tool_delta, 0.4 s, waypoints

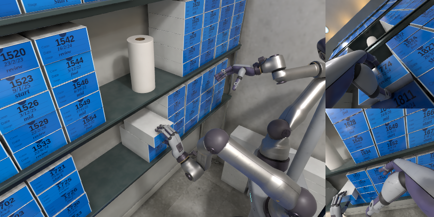R 317 555 1023, -72 58 -38, -51 -8 86, 106, tips 16 -12 136, 28 115 137, 5 116 138, -18 116 134. L -19 752 860, -75 3 66, 2 100 -3, 64, tips 17 -4 138, 25 -84 138, 6 -85 138, -15 -84 134. Camera 938, -1 57 82, 100 2 0

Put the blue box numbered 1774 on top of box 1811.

L500500498499500499504t500503500i500497500m500497500r500497500
